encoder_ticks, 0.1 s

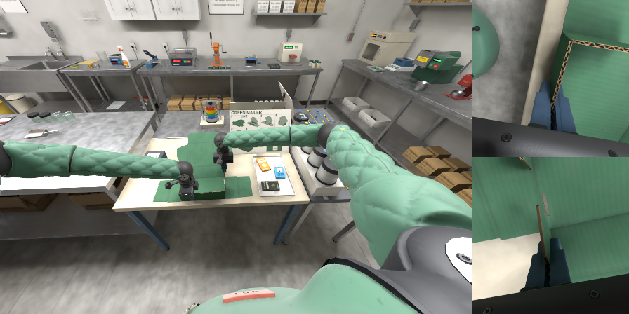R joints 72 36 -96 92 80 -76 -110, 768 -129 52, -11 2 -99, 20 98 0, 2. L joints 88 31 -122 110 75 -59 -18, 641 72 43, 0 -1 -100, 98 -21 0, 3. Torso joints 806. Base. Camera 144 -23 769, 69 -20 -69, -27 -96 0
2867,2453,957,3096,2961,1179,791,2,3045,2401,660,3300,2897,1372,1843,3,806,0,0,2048

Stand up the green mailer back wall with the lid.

2871,2475,927,3184,2794,1222,899,0,3042,2399,658,3298,2893,1372,1847,0,805,0,0,2048
